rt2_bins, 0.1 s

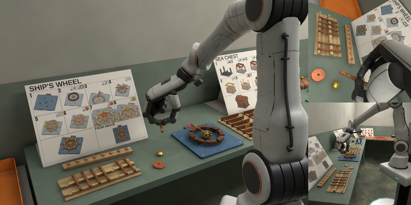R 462 -290 115, 2 0 -100, 93 36 2, 0, tips 24 54 155, 26 78 157, 9 64 89, -14 61 79, -31 59 72. Base. Camera 81 583 603, 39 -84 -38, -91 -42 -1

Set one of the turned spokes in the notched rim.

0 116 108 127 128 129 121 255 128 128 128 128 128 128 128 128 128 128 128 128 128 128 128 128 128 128
